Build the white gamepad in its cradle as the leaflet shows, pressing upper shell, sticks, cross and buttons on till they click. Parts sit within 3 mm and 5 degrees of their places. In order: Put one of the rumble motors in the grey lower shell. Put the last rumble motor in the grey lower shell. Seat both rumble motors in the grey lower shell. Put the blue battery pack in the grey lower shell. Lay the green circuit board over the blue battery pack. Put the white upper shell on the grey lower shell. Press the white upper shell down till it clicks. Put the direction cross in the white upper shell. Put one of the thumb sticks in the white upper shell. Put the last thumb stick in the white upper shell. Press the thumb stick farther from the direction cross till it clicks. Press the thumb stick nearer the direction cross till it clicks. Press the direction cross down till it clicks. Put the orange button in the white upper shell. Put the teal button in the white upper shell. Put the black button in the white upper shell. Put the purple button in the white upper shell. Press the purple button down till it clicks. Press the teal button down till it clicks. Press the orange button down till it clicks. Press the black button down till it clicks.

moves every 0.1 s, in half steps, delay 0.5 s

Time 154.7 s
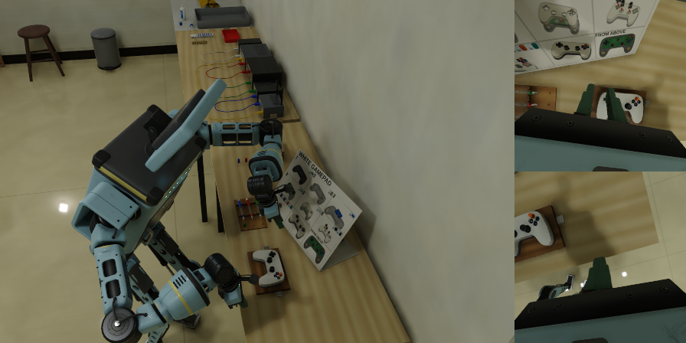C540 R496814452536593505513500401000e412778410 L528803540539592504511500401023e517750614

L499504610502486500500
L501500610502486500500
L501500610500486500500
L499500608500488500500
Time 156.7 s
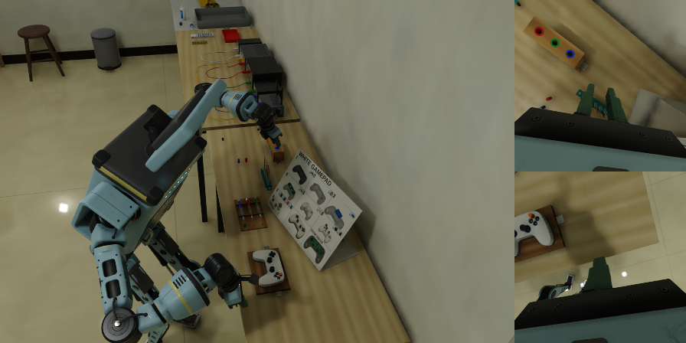C540 R496814452536593505513500401000e412779410 L527800661533591524559500419023e442754685

L500526606500486498500e494504500
L498540602502486500500
L498546596502488500500
L501552592502488498500
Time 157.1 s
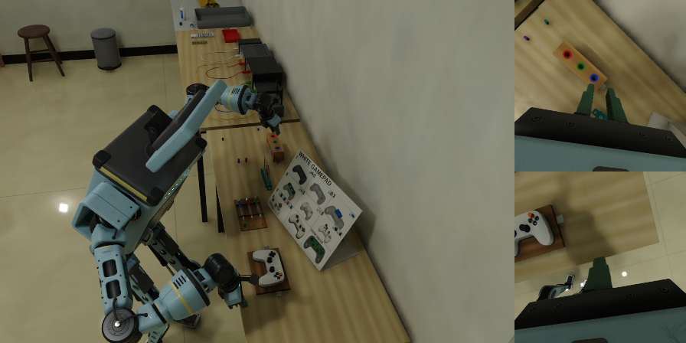C540 R496814452535593505513500401000e412779410 L527801685531591527567500425023e435755685

L501558592502488498500e518510499
L501560590502488500500e526512498
L501562588500488500500e538510499
L501562588500488498500e546506498
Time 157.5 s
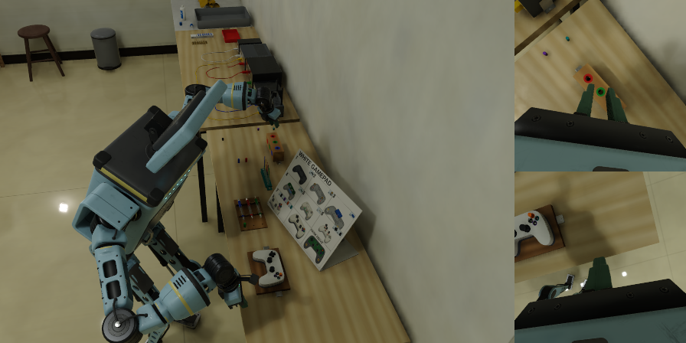C540 R496814452536593505513500401000e412779410 L526808708528591530574500433023e435756685

Re498500500 L502558582502488498500e555508494
L502552574502490500500e559510489
L504536554500494500500e551510488
L501522532500496500500e533504491
